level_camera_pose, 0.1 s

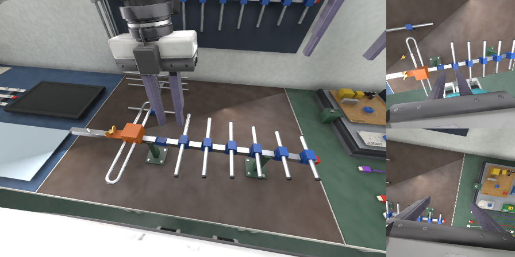R 348 161 361, 0 100 0, 99 0 -14, 128. L -50 250 224, 7 99 -15, 98 -9 -15, 32. Base. Head 8 52. Camera 434, 0 78 62, 100 0 0
R587540340500600500599500486128 L487562306507599485598491485032 B500500500 E500500

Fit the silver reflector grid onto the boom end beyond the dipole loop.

L485560312506599486599493492028
